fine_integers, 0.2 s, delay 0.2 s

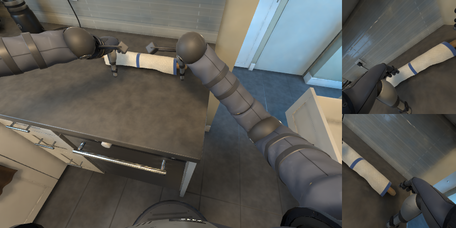R 624 -75 1014, 25 -3 -97, 96 -13 25, 96, tips 15 -9 124, 21 100 126, 4 103 126, -13 102 122, -27 98 105. L 653 173 1014, 25 -2 -97, -96 12 -25, 96, tips 15 10 124, 21 -101 126, 4 -103 125, -13 -103 122, -28 -101 104. Base. Camera 122 -4 1396, 58 -3 -81, -5 -100 0
62361,-7505,101355,22131,19348,2521,9600,1474,-940,12374,2089,10049,12591,407,10331,12557,-1280,10243,12154,-2695,9827,10540,65295,17266,101429,-19511,22184,-2764,9600,1469,983,12373,2090,-10058,12555,404,-10347,12499,-1258,-10340,12199,-2768,-10106,10408,0,0,0

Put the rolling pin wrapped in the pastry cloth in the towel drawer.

69697,-2754,100490,23359,18509,1837,9600,1481,-952,12373,2092,10335,12495,413,10369,12552,-1275,10403,12138,-2789,10280,10290,74793,19967,100532,-18744,23510,-2324,9600,1479,958,12375,2090,-10365,12562,408,-10407,12484,-1253,-10377,12191,-2779,-10304,10310,4,0,3
